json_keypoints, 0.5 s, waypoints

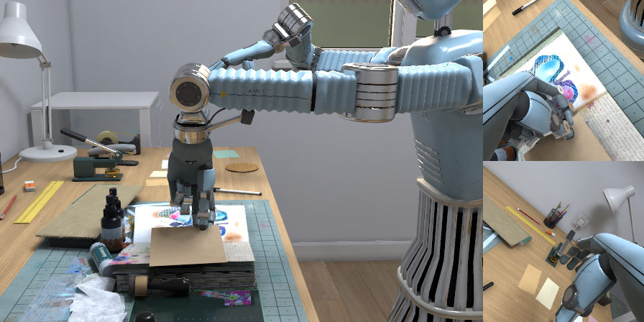R 581 -142 220, 0 0 -100, 100 0 0, 108, tips 16 23 126, 25 155 127, 7 155 127, -11 156 122, -28 156 103. L 651 341 58, -3 59 -81, -5 80 59, 0, tips 16 -80 126, 26 -94 129, 6 -95 129, -10 -64 58, -22 -62 51. Camera 635 1281 406, -5 -97 -24, -100 5 0
{"right": {"points": [581.2, -142.2, 339.9, 517.1, -142.3, 220.0, 645.1, -142.3, 219.8], "thumb": [16.1, 22.8, 126.3], "index": [24.9, 155.3, 127.3], "middle": [6.5, 155.1, 127.3], "ring": [-11.4, 155.8, 122.5], "little": [-28.0, 155.9, 103.0]}, "left": {"points": [654.8, 269.7, 154.6, 650.2, 348.7, 63.8, 651.2, 332.6, 52.0], "thumb": [16.2, -80.0, 125.9], "index": [26.3, -94.4, 128.7], "middle": [6.5, -95.0, 128.6], "ring": [-9.9, -64.4, 57.6], "little": [-21.6, -62.5, 51.2]}}

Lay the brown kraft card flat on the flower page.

{"right": {"points": [581.3, -142.0, 339.9, 517.2, -142.1, 220.0, 645.2, -142.0, 219.8]}, "left": {"points": [651.7, 304.0, 168.8, 648.3, 361.4, 62.1, 650.3, 329.7, 50.4], "thumb": [16.2, -71.1, 126.1], "index": [26.1, -108.9, 127.4], "middle": [6.8, -107.6, 127.4], "ring": [-10.0, -64.5, 59.6], "little": [-21.1, -62.5, 53.8]}}
